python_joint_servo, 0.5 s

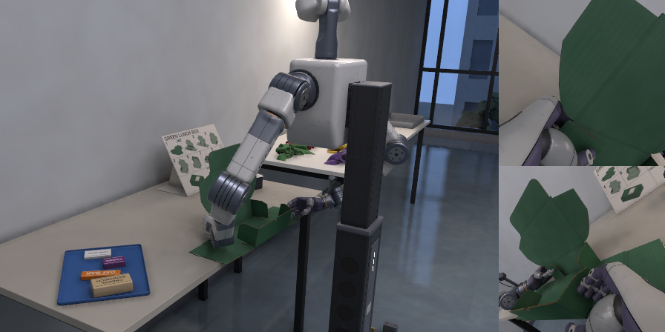R joints -42 22 -2 87 136 -55 -57, 196 -163 834, 4 98 -21, 100 -4 0, 46, tips 15 16 125, 21 76 125, 4 77 125, -12 78 121, -28 80 109. L joints 14 39 -75 79 46 34 73, 397 63 833, 9 -98 -19, -100 -9 0, 5, tips 16 -27 123, 22 -47 125, 5 -46 126, -12 -47 118, -29 -89 109. Torso joints 850. Base. Camera -541 1512 1509, 48 -84 -26, -86 -50 3
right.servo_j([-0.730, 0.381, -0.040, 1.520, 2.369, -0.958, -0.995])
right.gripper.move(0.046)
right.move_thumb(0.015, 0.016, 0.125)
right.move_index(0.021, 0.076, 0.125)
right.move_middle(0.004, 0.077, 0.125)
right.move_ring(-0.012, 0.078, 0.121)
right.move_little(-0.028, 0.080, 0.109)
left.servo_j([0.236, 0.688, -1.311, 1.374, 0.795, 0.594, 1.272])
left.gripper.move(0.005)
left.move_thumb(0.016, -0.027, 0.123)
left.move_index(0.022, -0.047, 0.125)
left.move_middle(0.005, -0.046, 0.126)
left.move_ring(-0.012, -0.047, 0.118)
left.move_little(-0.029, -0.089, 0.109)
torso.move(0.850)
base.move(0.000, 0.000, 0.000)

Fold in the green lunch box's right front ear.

right.servo_j([-0.731, 0.383, -0.042, 1.526, 2.370, -0.951, -0.993])
right.gripper.move(0.048)
right.move_thumb(0.015, 0.015, 0.125)
right.move_index(0.022, 0.079, 0.126)
right.move_middle(0.004, 0.078, 0.125)
right.move_little(-0.027, 0.080, 0.109)
left.servo_j([0.235, 0.681, -1.313, 1.360, 0.791, 0.595, 1.267])
left.gripper.move(0.000)
left.move_thumb(0.011, -0.058, 0.111)
left.move_index(0.018, -0.029, 0.115)
left.move_middle(0.005, -0.035, 0.119)
left.move_ring(-0.012, -0.046, 0.118)
left.move_little(-0.028, -0.089, 0.109)
